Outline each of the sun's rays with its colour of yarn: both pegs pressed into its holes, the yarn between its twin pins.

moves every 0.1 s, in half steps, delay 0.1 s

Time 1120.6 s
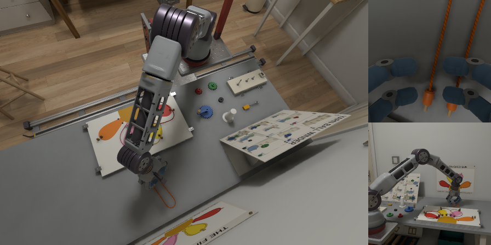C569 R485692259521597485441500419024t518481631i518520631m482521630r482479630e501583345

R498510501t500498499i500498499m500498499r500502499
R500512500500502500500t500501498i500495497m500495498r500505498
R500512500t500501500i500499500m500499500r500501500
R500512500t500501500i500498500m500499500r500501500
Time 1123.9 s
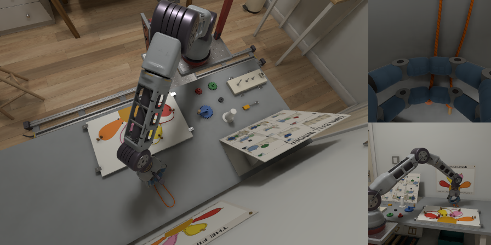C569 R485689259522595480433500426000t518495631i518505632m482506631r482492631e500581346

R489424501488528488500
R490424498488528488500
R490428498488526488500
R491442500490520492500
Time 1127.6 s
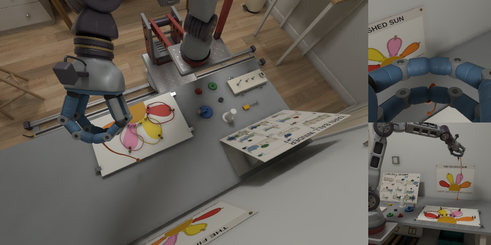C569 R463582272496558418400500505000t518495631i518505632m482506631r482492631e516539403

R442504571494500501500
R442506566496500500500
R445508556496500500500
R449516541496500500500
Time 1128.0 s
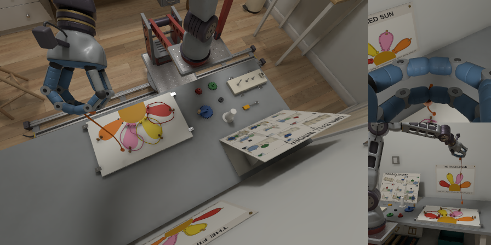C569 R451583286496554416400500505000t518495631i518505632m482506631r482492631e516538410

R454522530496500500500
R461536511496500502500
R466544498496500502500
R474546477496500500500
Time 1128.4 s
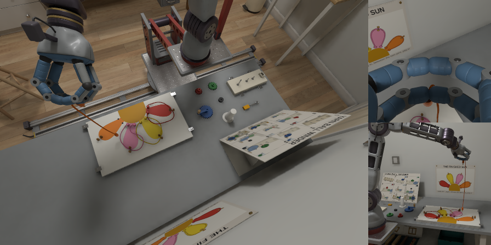C569 R443588291496551414400500505000t518495631i518505632m482506631r482492631e513538410

R480540461
R483536444497500499500
R484534437496500500500
R487538433
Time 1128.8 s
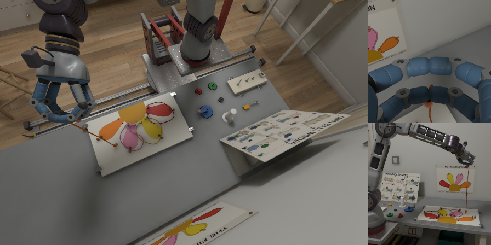C569 R438596282496549413400500504000t518495631i518505632m482506631r482492631e506541403

R485544434496500502500
R485558439494500501500
R483570444494502501500
R475582461494502501500
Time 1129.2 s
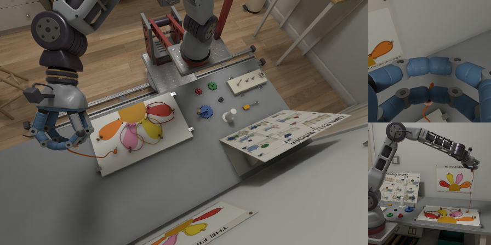C569 R435606269496546411400500504000t518495631i518505632m482506631r482492631e499547393

R465586481494500501500
R448588511494500501500
R439586535494500501500
R447584557494500501500
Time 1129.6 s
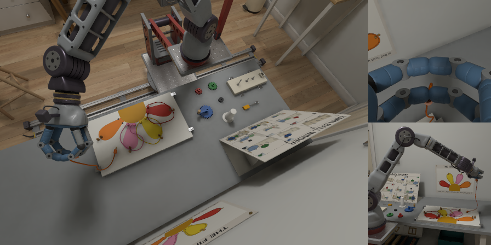C569 R427624267496543410400500505000t518495631i518505632m482506631r482492631e490553385

R467584571494500501500
R487580581494500501500
R500580586494500501500
R510578588494500501500
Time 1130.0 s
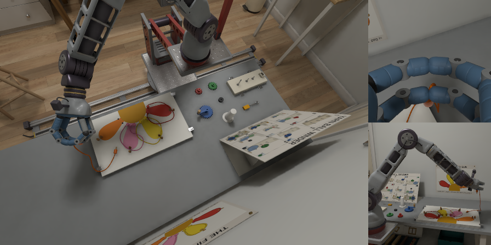C569 R421640282496538408400500505000t518495631i518505632m482506631r482492631e482557387

R517576589496500500500
R528574589496500500500
R538572586496500500500
R543572584496500500500
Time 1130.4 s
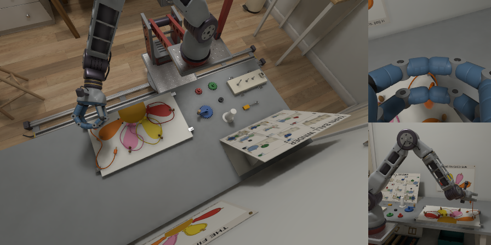C569 R426655300495535406400500505000t518495631i518505632m482506631r482492631e477558391

R542570582496498500500
R536566569496498500500
R528562551
R521556530
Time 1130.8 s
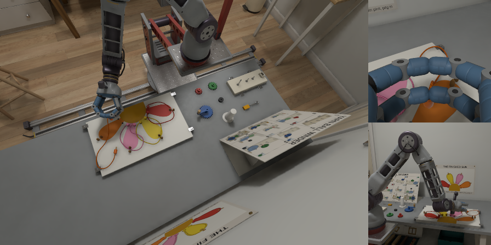C569 R434669315495531405400500505000t518495631i518505632m482506631r482492631e471561393

R513546518
R506526508
hold
hold
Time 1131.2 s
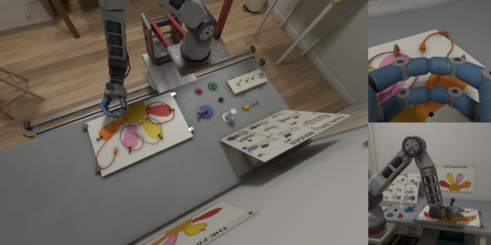C569 R436677319496531405400500505000t518495631i518505632m482506631r482492631e465567392

hold
hold
R499502503498500501500
R498506505
R496508506
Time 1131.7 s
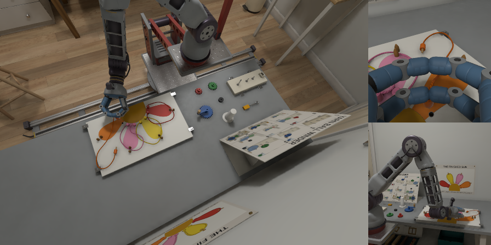C569 R436677319496531405400500504000t518495631i518505632m482506631r482492631e465567392

R496506506
R497506503
R499508503
R500510500
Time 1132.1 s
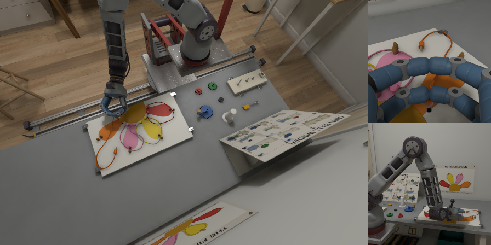C569 R435678320496531405400500504000t518495631i518505632m482506631r482492631e463568393

R500510500
R499510498
R497508499
R497506499
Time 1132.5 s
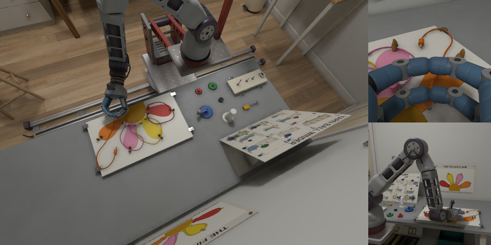C569 R435680320496531405400500505000t518495631i518505632m482506631r482492631e462570392

hold
hold
R500508500502500499500
R500512500
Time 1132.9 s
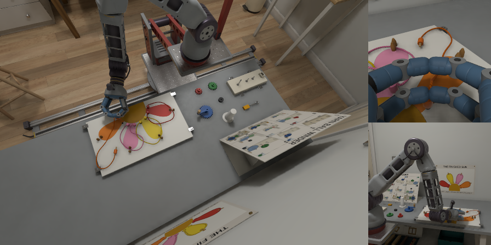C569 R435680320496531405400500505000t518495631i518505632m482506631r482492631e461570392

R500516500
R499516498
R499518498
R502520499
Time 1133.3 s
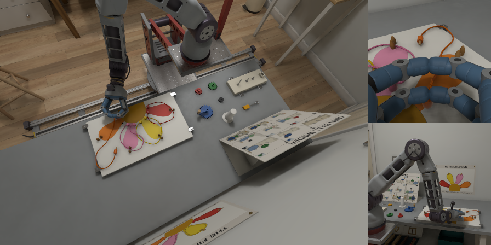C569 R435682320496531405400500504000t518495631i518505632m482506631r482492631e461571391

R502518499
R500518500
hold
hold
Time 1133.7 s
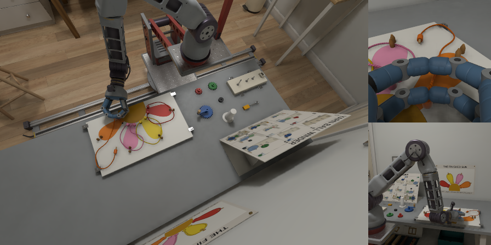C569 R435683320496531405400500504000t518495631i518505632m482505630r482492630e460572391

R502512499
R502504499
R502500499
R500498500
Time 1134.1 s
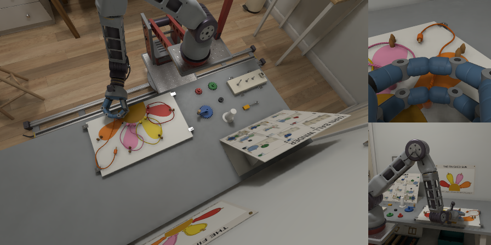C569 R435683320496532405400500505000t518495631i518505632m482505631r482492631e460571391

R500498500
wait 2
R500498500
R500496500
hold
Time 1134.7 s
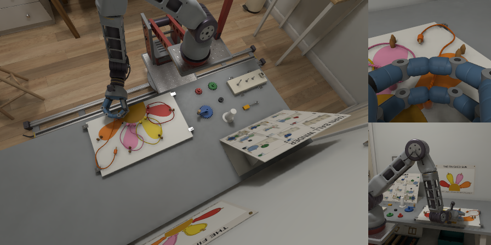C569 R435682320496531405400500504000t518495631i518505632m482505631r482492631e461571391

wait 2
Rt500505496i500492494m500493495r500508495
Rt500495498i500502497m500503498r500498498
Rt500485500i500514499m500514499r500488499
R500498496t500482500i500518500m500518500r500484500
R501486484511498499500i500516501m500516501r500486501
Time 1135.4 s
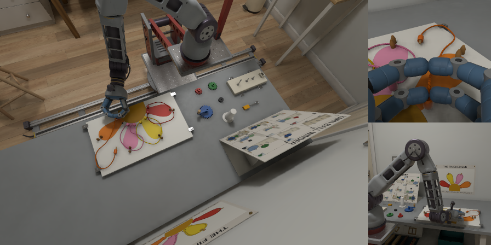C569 R435682320496531405400500505002t518490630i518508629m482509630r482490630e461571391

R503472468522494499500
R507460444538488500500m500503500r500497500
R509462423548484500500
R509470410552484502500
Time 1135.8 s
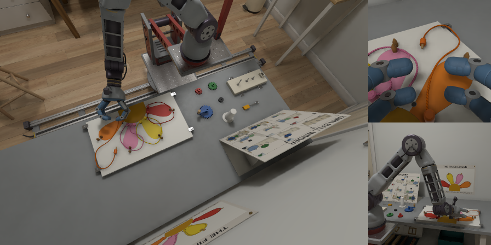C569 R436678314500544410400500500032t518476631i518523631m482524631r482476631e469564390

R506484409550486503500
R506496418546494503500
R503502435541504503500
R504506447538510502500
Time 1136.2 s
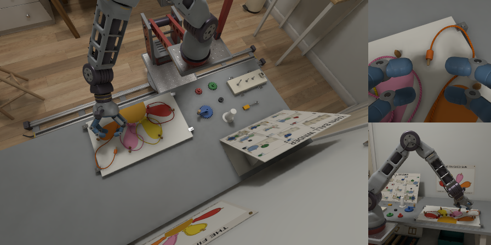C569 R437674296507572431400500491032t518476631i518524631m482524631r482476631e481559383

R504508452538512502500
R502514453538514500500
R502516453538516500500
R501522453536516501500
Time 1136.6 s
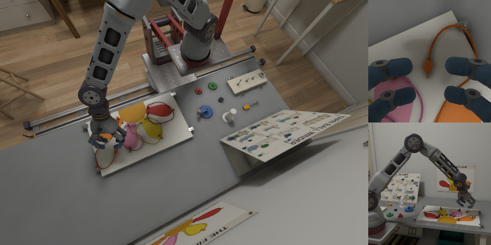C569 R438676286501588452400500498032t518476631i518524631m482524631r482476631e485563374

R501530453533514500500
R499538459524510500500
R501538469
R502530481503502501500
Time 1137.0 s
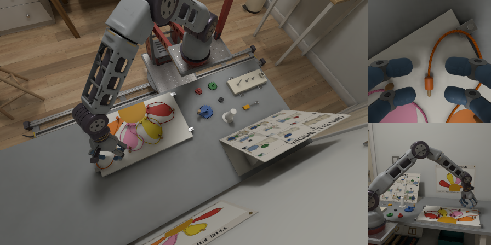C569 R438682277498596472400500507032t518476631i518524631m482524631r482476631e485573362

hold
R501504497
hold
hold
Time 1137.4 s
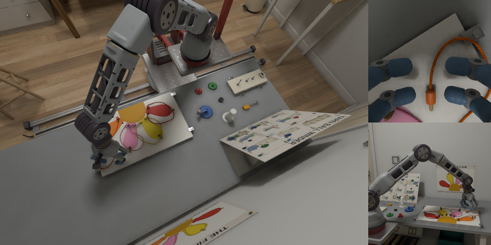C569 R438686275497596474400499508032t518476631i518524631m482524631r482476631e485576359

R498502501t500506500i500497500m500496500r500504500
R498506501501498497500t500507500i500495500m500495500r500505500
R500508500m500495500r500505500
R500510500502496499500t500503500i500495500m500496500r500505500
R502510499t500499499i500497499m500497499r500503499
